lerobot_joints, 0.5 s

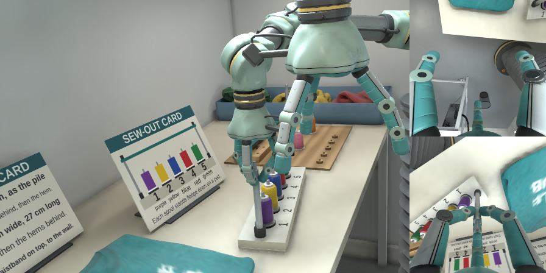R joints 102 1 -108 60 -101 97 -154, 587 15 158, 0 -1 -100, 100 0 0, 9, tips 0 -13 145, 9 6 145, -13 6 145. L joints 116 42 -99 74 -120 129 -104, 554 320 321, 0 0 -100, 0 -100 0, 142, tips 0 82 147, 71 -41 147, -71 -41 147. Torso joints 322. Camera 753 822 506, -9 -95 -29, -99 12 -11
{"right_j1.pos": 101.6, "right_j2.pos": 1.3, "right_j3.pos": -107.8, "right_j4.pos": 60.0, "right_j5.pos": -101.2, "right_j6.pos": 97.3, "right_j7.pos": -154.2, "right_grip.pos": 6, "right_thumb_x.pos": 0.0, "right_thumb_y.pos": -12.5, "right_thumb_z.pos": 144.9, "right_index_x.pos": 9.5, "right_index_y.pos": 5.5, "right_index_z.pos": 144.9, "right_middle_x.pos": -12.6, "right_middle_y.pos": 6.3, "right_middle_z.pos": 145.4, "left_j1.pos": 115.8, "left_j2.pos": 41.8, "left_j3.pos": -99.2, "left_j4.pos": 73.8, "left_j5.pos": -120.4, "left_j6.pos": 129.3, "left_j7.pos": -104.1, "left_grip.pos": 100, "left_thumb_x.pos": 0.0, "left_thumb_y.pos": 82.0, "left_thumb_z.pos": 146.6, "left_index_x.pos": 71.1, "left_index_y.pos": -41.0, "left_index_z.pos": 146.5, "left_middle_x.pos": -71.1, "left_middle_y.pos": -41.1, "left_middle_z.pos": 146.5, "t1.pos": 322.3}

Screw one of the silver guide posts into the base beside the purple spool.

{"right_j1.pos": 100.2, "right_j2.pos": 1.7, "right_j3.pos": -104.4, "right_j4.pos": 59.6, "right_j5.pos": -105.2, "right_j6.pos": 100.3, "right_j7.pos": -104.5, "right_grip.pos": 0, "right_thumb_x.pos": 0.0, "right_thumb_y.pos": -1.5, "right_thumb_z.pos": 138.9, "right_index_x.pos": -7.7, "right_index_y.pos": -3.0, "right_index_z.pos": 133.7, "right_middle_x.pos": 4.5, "right_middle_y.pos": -3.5, "right_middle_z.pos": 134.6, "left_j1.pos": 116.0, "left_j2.pos": 41.8, "left_j3.pos": -99.2, "left_j4.pos": 73.9, "left_j5.pos": -120.4, "left_j6.pos": 129.4, "left_j7.pos": -104.2, "left_grip.pos": 100, "left_thumb_x.pos": 0.0, "left_thumb_y.pos": 82.0, "left_thumb_z.pos": 146.6, "left_index_x.pos": 71.1, "left_index_y.pos": -41.0, "left_index_z.pos": 146.5, "left_middle_x.pos": -71.1, "left_middle_y.pos": -41.1, "left_middle_z.pos": 146.5, "t1.pos": 321.3}
